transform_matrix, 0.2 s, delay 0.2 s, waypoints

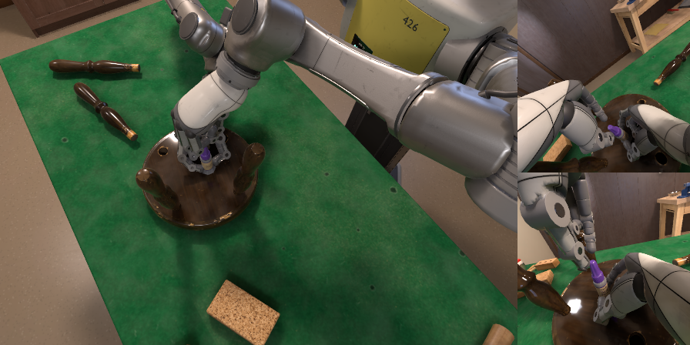R 576 14 39, 14 75 -64, 98 -17 1, 5, tips 18 39 120, 19 72 124, 7 48 68, -11 46 59. L 580 10 136, 0 0 -100, -100 0 0, 12, tips 15 -31 134, 16 -70 135, 6 -47 81, -11 -43 72. Camera 698 327 640, -29 -37 -88, -83 56 4
right matrix: 0.103 0.985 0.139 0.576 0.636 -0.173 0.752 0.014 0.765 0.011 -0.644 0.039; gripper: 0.005; thumb: 0.018 0.039 0.120; index: 0.019 0.072 0.124; middle: 0.007 0.048 0.068; ring: -0.011 0.046 0.059
left matrix: 0.004 -1.000 -0.001 0.580 -1.000 -0.004 0.000 0.010 0.000 0.001 -1.000 0.136; gripper: 0.012; thumb: 0.015 -0.031 0.134; index: 0.016 -0.070 0.135; middle: 0.006 -0.047 0.081; ring: -0.011 -0.043 0.072

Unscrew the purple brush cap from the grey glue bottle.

right matrix: 0.115 0.985 0.130 0.577 0.632 -0.173 0.755 0.015 0.766 -0.004 -0.643 0.030; gripper: 0.000; thumb: 0.021 0.067 0.107; index: 0.025 0.036 0.104; ring: -0.011 0.046 0.060
left matrix: 0.004 -1.000 -0.002 0.583 -1.000 -0.004 0.000 0.012 0.000 0.002 -1.000 0.104; index: 0.016 -0.071 0.135; middle: 0.008 -0.047 0.079; ring: -0.011 -0.043 0.070
